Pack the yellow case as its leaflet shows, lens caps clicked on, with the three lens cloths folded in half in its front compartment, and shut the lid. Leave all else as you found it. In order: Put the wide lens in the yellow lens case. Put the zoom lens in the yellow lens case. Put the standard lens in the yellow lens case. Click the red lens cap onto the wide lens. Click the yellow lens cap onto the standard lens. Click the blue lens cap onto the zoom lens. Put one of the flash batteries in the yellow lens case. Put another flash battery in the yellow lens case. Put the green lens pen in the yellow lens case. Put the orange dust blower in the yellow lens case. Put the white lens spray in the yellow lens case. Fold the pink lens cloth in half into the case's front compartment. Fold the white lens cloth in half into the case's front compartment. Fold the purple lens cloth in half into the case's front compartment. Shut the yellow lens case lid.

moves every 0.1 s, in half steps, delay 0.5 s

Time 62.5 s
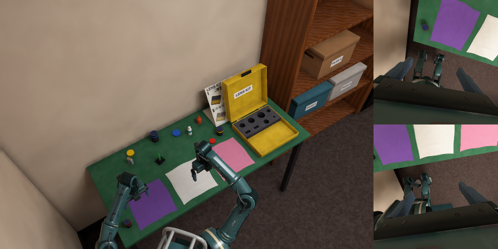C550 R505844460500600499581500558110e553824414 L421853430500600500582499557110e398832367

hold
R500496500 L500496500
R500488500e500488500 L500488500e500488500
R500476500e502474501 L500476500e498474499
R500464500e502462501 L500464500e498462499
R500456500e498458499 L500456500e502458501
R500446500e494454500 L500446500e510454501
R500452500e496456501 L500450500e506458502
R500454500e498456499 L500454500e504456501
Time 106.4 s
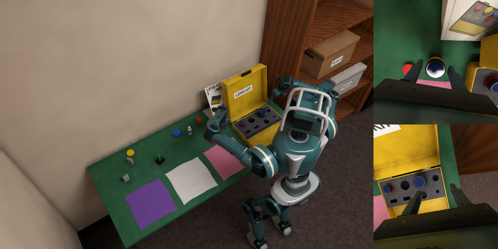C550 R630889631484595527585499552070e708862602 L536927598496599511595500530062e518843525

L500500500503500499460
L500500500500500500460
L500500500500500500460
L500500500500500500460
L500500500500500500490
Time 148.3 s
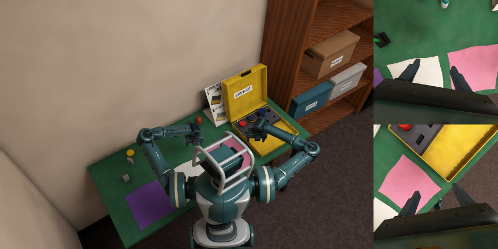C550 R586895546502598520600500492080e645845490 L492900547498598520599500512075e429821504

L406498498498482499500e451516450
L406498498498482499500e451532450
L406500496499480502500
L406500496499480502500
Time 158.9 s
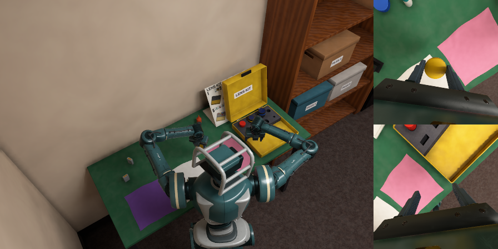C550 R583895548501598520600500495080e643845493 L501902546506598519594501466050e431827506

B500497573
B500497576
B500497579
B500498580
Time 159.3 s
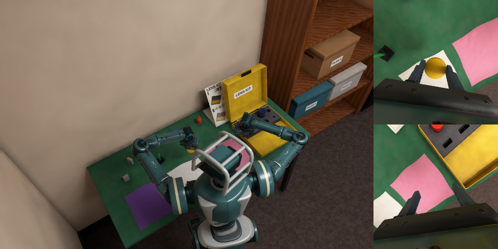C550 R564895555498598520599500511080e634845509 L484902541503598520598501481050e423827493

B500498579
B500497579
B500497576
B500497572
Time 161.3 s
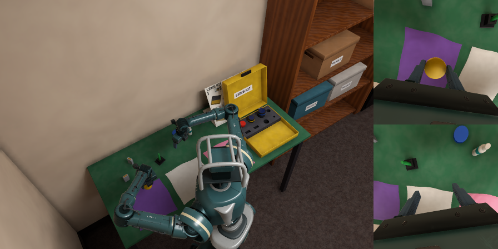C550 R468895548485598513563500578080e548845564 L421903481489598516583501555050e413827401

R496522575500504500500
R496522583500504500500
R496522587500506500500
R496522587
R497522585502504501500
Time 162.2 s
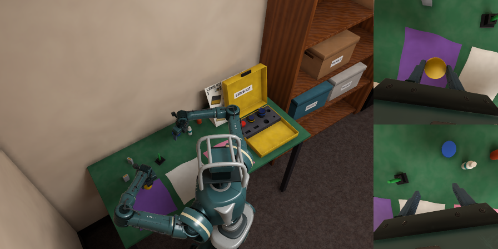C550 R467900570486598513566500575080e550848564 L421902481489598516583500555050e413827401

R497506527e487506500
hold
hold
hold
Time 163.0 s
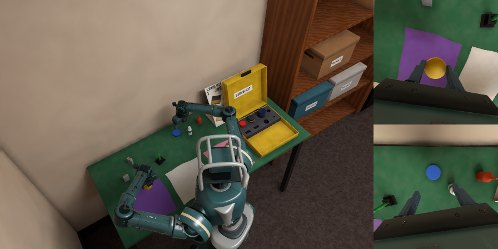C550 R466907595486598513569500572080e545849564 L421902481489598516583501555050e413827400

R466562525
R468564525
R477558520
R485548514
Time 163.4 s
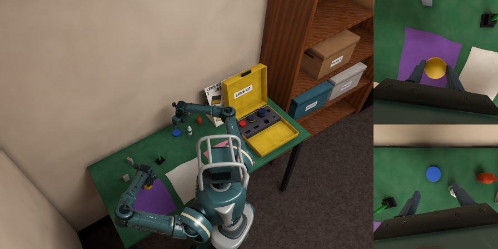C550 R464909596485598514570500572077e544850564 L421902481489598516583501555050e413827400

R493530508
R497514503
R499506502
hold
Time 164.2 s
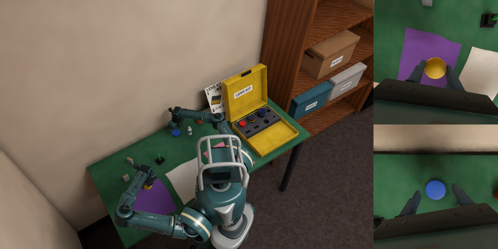C550 R456929603485598514570500572077e529859561 L421902481489598516583501555050e413827401

R499520497
R499528496
R499532496
R501532496
R501522498
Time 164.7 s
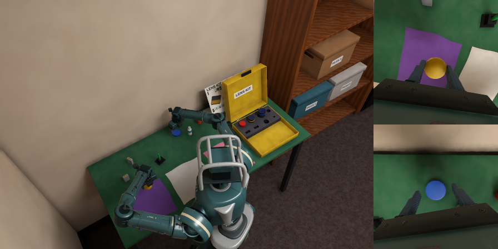C550 R456929603485598514570500572077e529860560 L421903481489598516583500555050e413827400

R501512498
hold
hold
R500502500500500500460
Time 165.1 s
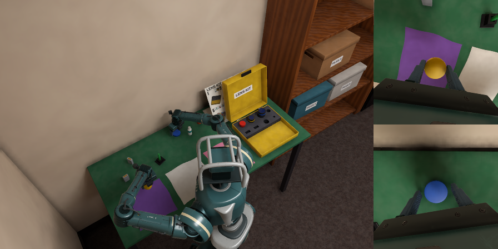C550 R456935602486598514570499572074e528862560 L421903481489598516583500555050e413827400

R500502500500498500460
R502502501501500498460
R501502503501500498460
R501502503500500500490e496496501
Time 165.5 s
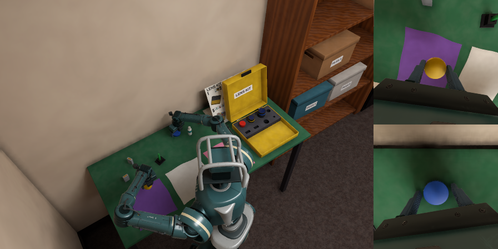C550 R456937602486598514570499572074e528864559 L421902481489598516583500555050e413827400

R501502503500500500490e500492500
R502502501501500498490
hold
R500502500500500500500
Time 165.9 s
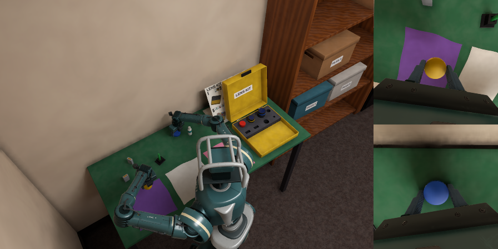C550 R456937601486598514570499572058e528864559 L421902480489598516583500555050e413827400

hold
hold
hold
hold
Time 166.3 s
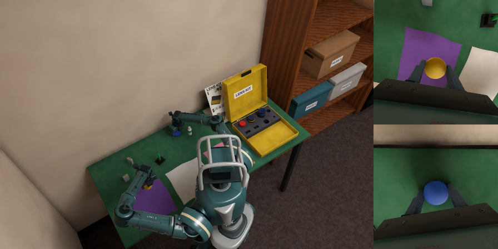C550 R456937602486598514569499572058e527863559 L421903481489598516583500555050e413827401

R500496500
R500484500
R498458499
R499436496
R499422491
R500416487
R500418475
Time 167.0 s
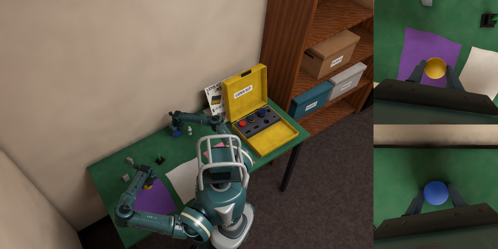C550 R456937602486598514569500572058e527863559 L421903481489598516583500555050e413827401

R502422463
R503428454e523462508
R502434448e522468505
R506450437498496499500e522480505
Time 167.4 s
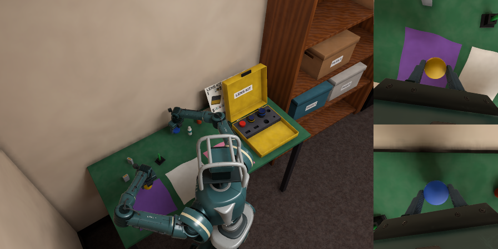C550 R456925601486598514570499572058e531857561 L421902481489598516583500555050e413827401

R509468427498492499500
R513482422500492500500
R513490416500492500500
R514496412498490499500
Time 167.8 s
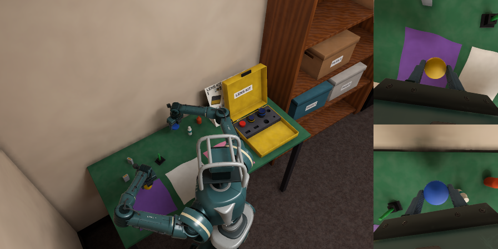C550 R456908594486598515569499572058e536850563 L421903481489598516583500555050e413827401

R514498412498488499500
R514498412498488499500
R514496412498490499500e502494501
R513496418498492499500e496492501
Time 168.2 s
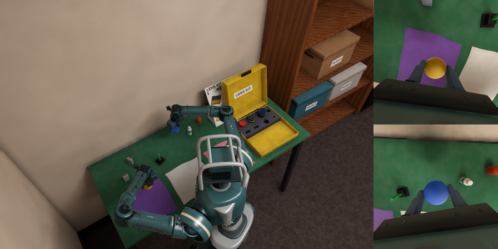C550 R458899578485598514566499575058e541847564 L421903481489598516583500555050e413827401

R511498430500492500500
R508498452500494500500
R504498474
R501500490498498499500
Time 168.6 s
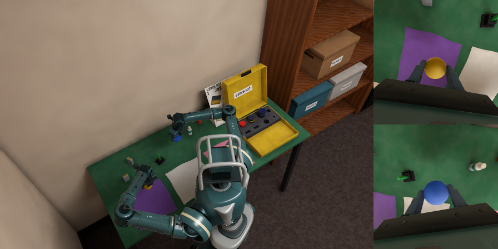C550 R462898559484598513560499580058e545847564 L421903481489598516583500555050e413827401

hold
hold
B500500499
B499496492
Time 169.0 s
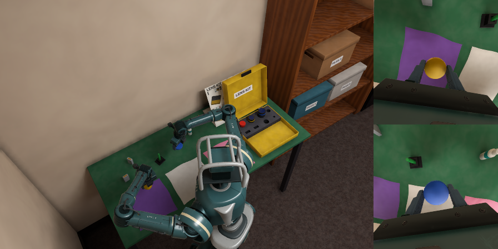C550 R464898545483598512556499583058e544846564 L421903481489598516583500555050e413827401

B497490479
B495482465
R503500503 B493476452
B491472443
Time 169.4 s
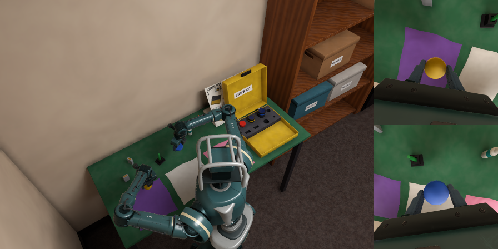C550 R464898543484598511555500584058e543846564 L421903481489598516583500555050e413827401

B490469436
B490468434
B490468434
B490470438
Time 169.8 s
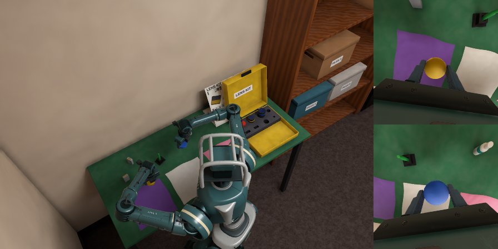C550 R474898549485598512560499580058e554846566 L427903489490598517587500550050e414827410

B492474447
B494480458
B496487472
B498494486
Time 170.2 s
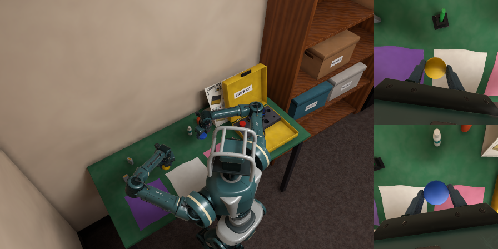C550 R508897566487598515574500568058e590846567 L451903516493598518594501533050e423827440

B500497497
B500496501
B500493501
B500489500
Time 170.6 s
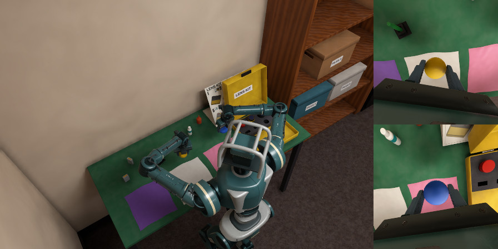C550 R540898575489598517584500555058e621846563 L476902535496598519598501517050e435827465

B500485499
B500481499
B500478500
B500475500
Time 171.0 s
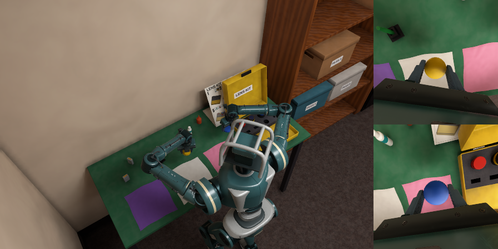C550 R544897576490598517585500553058e625846562 L479903537497598520599500515050e438827469

B500472500
B500470500
B500468500
B500466500
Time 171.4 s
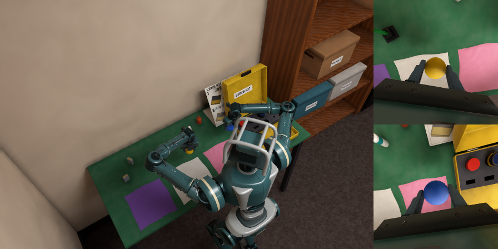C550 R549897579490598517585500553058e631846565 L484903540497598520599500515050e443827472

B500465500
B499464500
B499462500
B500462500
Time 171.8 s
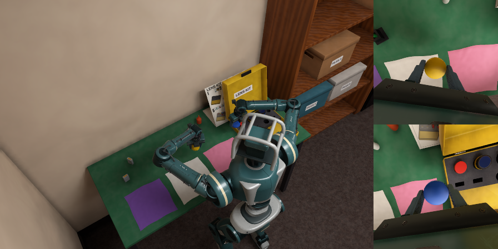C550 R560897586490598517585500553058e641846572 L495903547497598520599500515050e453827478

B500461500
B500461500
B500462500
B500463500
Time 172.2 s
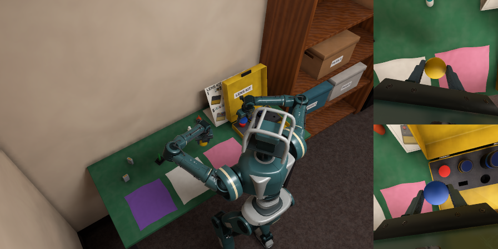C550 R573898594490598517585500553058e654846580 L508903555497598519599500515050e466827486

B500464500
B500465500
B500467500
B500469500
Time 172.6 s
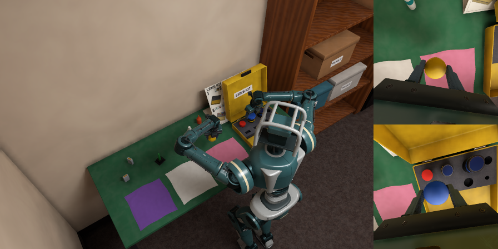C550 R588898603490598517585500553058e668846588 L522903564497598519599500515050e481827495

B500472500
B500474500
B500477500
B500480500
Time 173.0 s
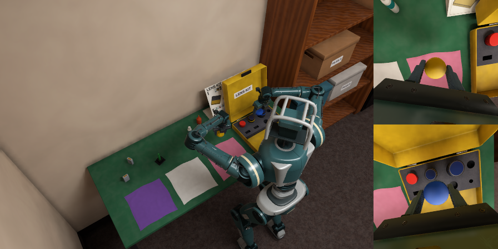C550 R601898611490598517585500553058e682846597 L536903572497598519599501515050e494827503

B499484500
B499487500
B500490500
B501494500
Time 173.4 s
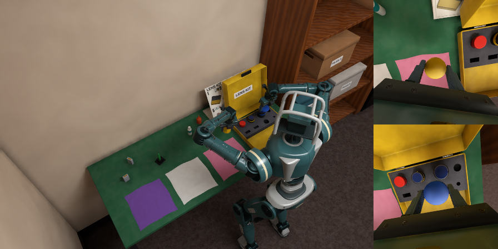C550 R612898617490598517585500553058e692846603 L547903579497598519599501515050e505827510

hold
hold
hold
hold
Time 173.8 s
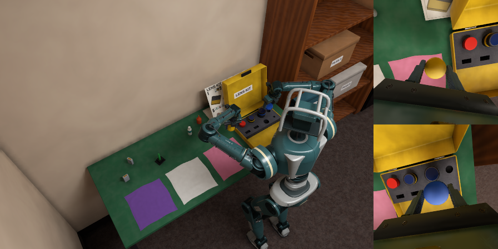C550 R618898621490598517585500553058e699846607 L553903583497598519599501515050e511827514

hold
R495504503
R489512507
R479528514
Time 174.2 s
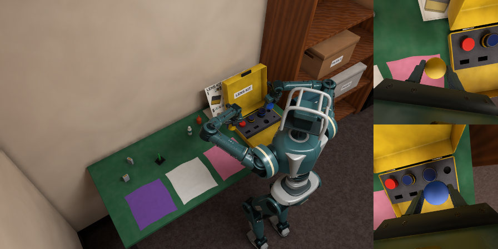C550 R619898622490598517585500553058e700846608 L554903584497598519599500515050e513827515

R468540521500502500500
R465548522
R472548520
R483542513
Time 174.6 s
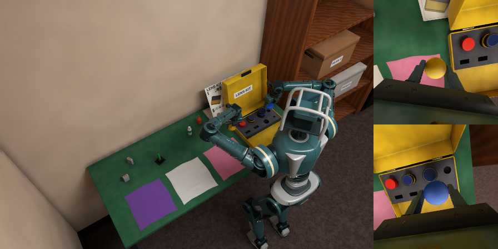C550 R619898622490598517585500553058e700846608 L554902584497598520599500515050e513827515

R491532508
R497520503
R499512502
hold
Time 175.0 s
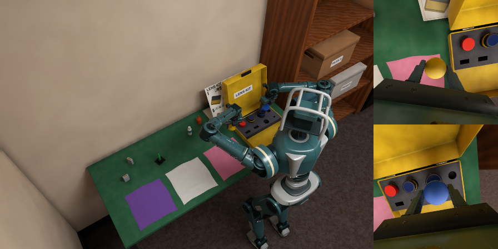C550 R613906626490598517585500552058e693849610 L554903584497598519599501515050e513827515

hold
hold
R500500500
R500502500
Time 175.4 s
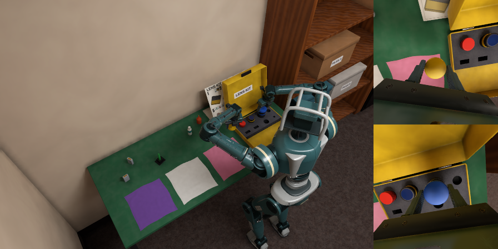C550 R610913628490598517585500552058e691853611 L554903584497598520599500515050e513827515

R499508502
R499512502
R500514500
R500516500
R500516500
R500518500
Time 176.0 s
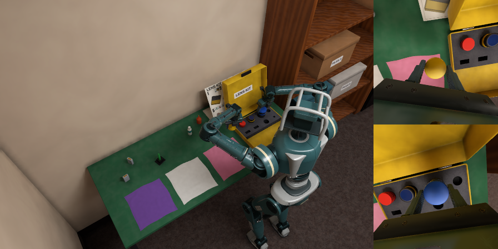C550 R610914628490598517585500552058e690853611 L554903584497598520599500515050e513827515

R500514500
R502518501
R502520501
hold
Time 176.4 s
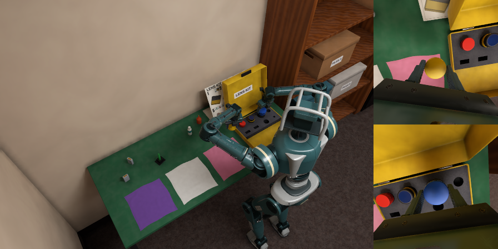C550 R610916629490598517585500552058e690854611 L554902584497598520599500515050e513827515

hold
R500510500
R500502500
R500492500e499486502
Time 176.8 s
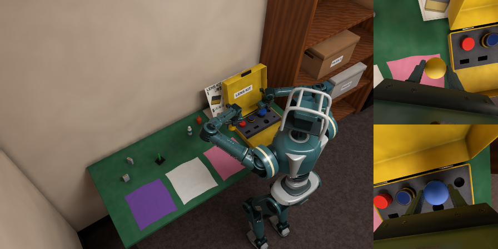C550 R610918629489598517585500552058e690855610 L554902583497598520599501515050e513827515

R500484500e499484502
R500484500e502490501
Re500498500
hold
R500498500
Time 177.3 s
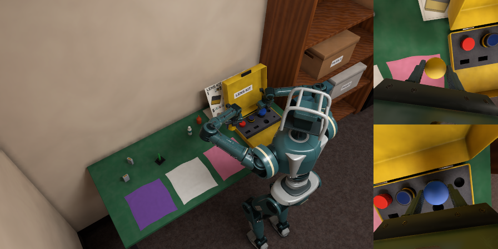C550 R610918629490598517585500552058e690855610 L554903584497598519599500515050e513827515

hold
R500504500
R500510500
R500510500
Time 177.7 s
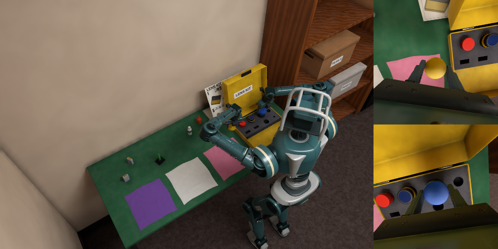C550 R610916629490598517585500552058e690853611 L554902584497598520599500515050e513827515

hold
hold
hold
hold
hold
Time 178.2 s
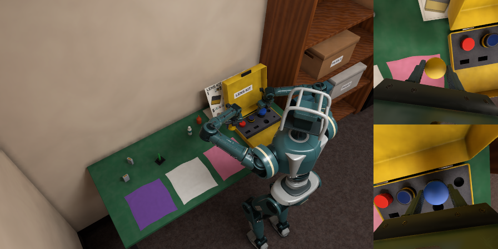C550 R610918629490598517585500552058e690854611 L554903584497598520599500515050e513827515

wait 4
R500498500500500500510
R500498500500500500506
hold
hold
R501500498500500500511
hold
hold
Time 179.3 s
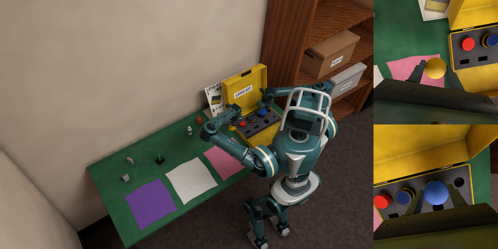C550 R610918629490598517585500552063e690854611 L554903584497598519599500515050e513827515

hold
hold
hold
R500496500 L505500504
R502490501 L513502511
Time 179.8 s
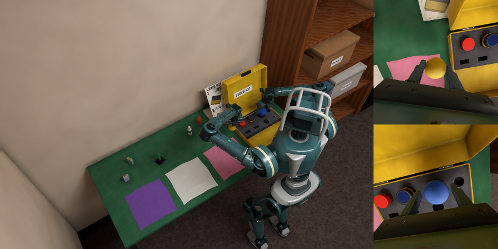C550 R610917629490598517585500552075e690854611 L554903584497598520599500515050e513827515

R503478497 L532504525
R504466495 L549508537
R506460494 L558510547
R510458495500500500497 L563510552e550506559
R521462501 L564510555e556508559
R530470504500500500494 L563510557e559510556
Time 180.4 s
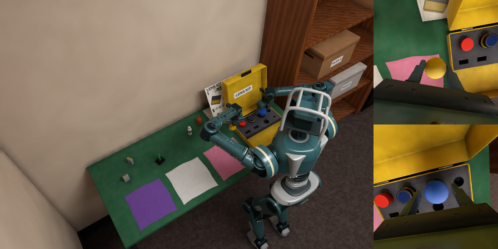C550 R610916629490598517585500552075e690853611 L555903585497598519599500515050e513827516

R537474508 L563510557
R541478509500500500497 L563512557
R543480510 L562514554
R543478510500500500497 L557514551
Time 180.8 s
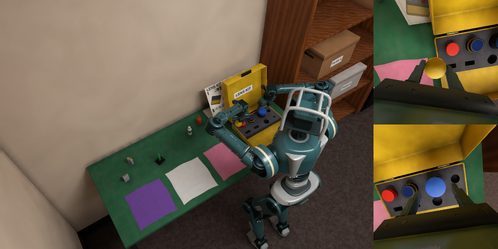C550 R612908627490598517585500552075e692850610 L567905594497598519599500515050e523829528

R542478512 L543520542
R542480512499500497497 L528528530
R539482509 L513530519
R534482507500500500500 L504530512
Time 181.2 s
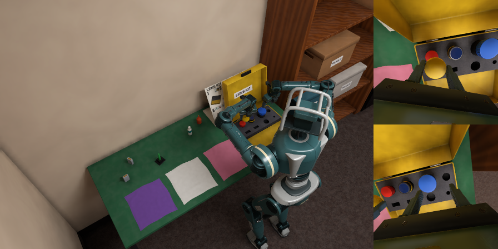C550 R620902629490598517585500552066e700848608 L582907606497598519599500515050e537833540

R523488506 L503522505e508508503
R513494504 L501510503
R506498502 L499504502
hold
